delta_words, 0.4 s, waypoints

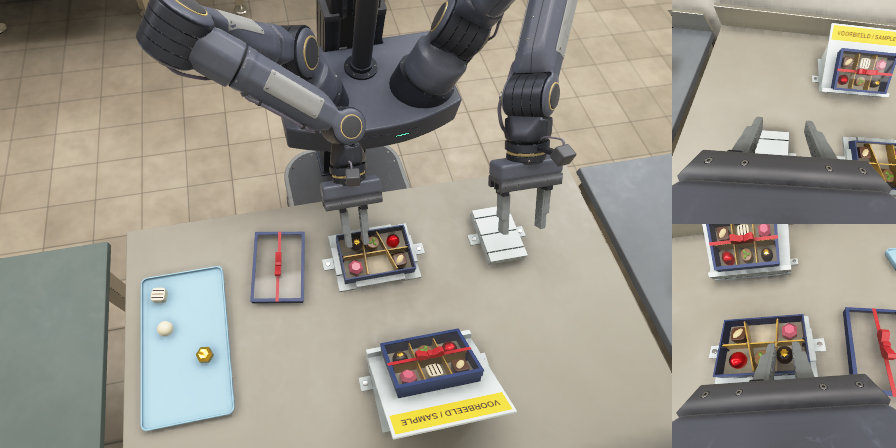R 63 800 366, 15 69 -70, -98 0 -20, 22. L 354 704 356, 12 74 -66, -98 0 -18, 60. Camera 851, 2 89 45, 100 -3 0

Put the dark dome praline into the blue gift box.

R left 6 down 1 near 1 tipaway 0 close 2 L away 1
